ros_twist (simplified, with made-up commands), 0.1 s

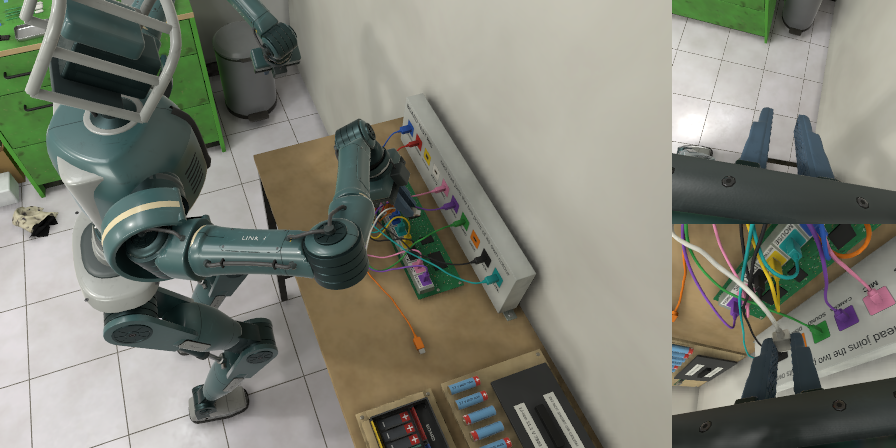R 530 -193 163, 47 -32 -82, 57 82 0, 15. L 380 324 158, 0 58 -82, 100 0 0, 23. Base. Camera 158 -799 1112, 19 53 -82, 94 -33 0

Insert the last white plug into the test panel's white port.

right_twist: {linear: {x: 0.094, y: 0.196, z: -0.006}, angular: {x: 0.02, y: 0.02, z: 0.70}}
right_gripper: {position: 0.000}
left_twist: {linear: {x: 0.000, y: 0.000, z: 0.000}, angular: {x: 0.00, y: 0.00, z: 0.00}}
left_gripper: {position: 0.023}
cmd_vel: {linear: {x: 0.000, y: 0.000}, angular: {z: 0.00}}
